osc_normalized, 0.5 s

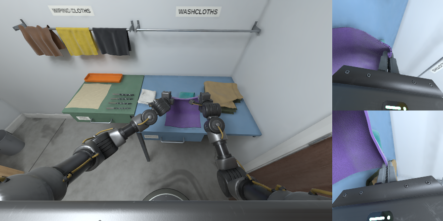R 693 -219 958, 90 2 -43, 43 3 90, 3. L 699 -26 951, 84 -25 -48, 49 -3 87, 4. Base. Head 0 50. Camera 127 0 1504, 64 0 -77, 0 -100 0

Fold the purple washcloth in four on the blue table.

[0.039, -0.004, -0.033, 0.000, 0.032, -0.004, 0.94, 0.038, 0.000, -0.031, -0.009, 0.018, 0.011, 1.00, 0.000, 0.000, 0.000, 0.000, 0.000]
